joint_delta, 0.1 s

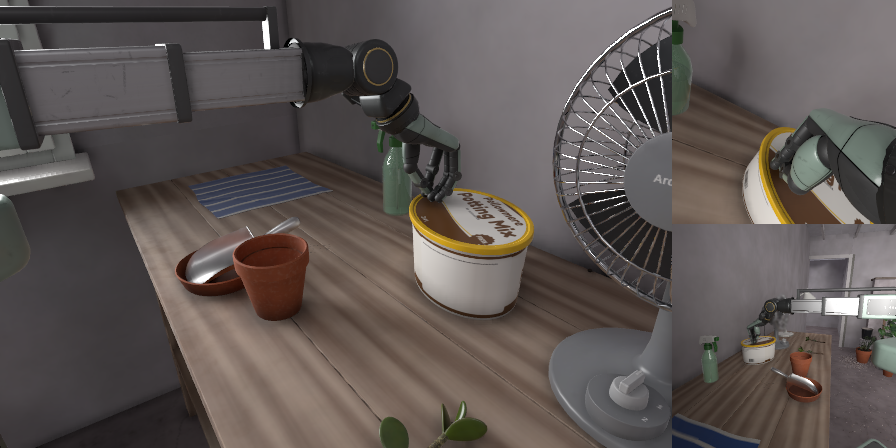R joints -43 88 123 121 -7 -51 11, 608 512 134, 1 1 -100, 83 56 1, 0, tips 14 48 117, 25 48 125, 4 48 124, -13 51 122. Torso joints 671. Camera 644 -182 390, -25 88 -41, 97 24 -6

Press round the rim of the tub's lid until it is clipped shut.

R500511500500501486497500t496494503i502505501m500502501r500500500
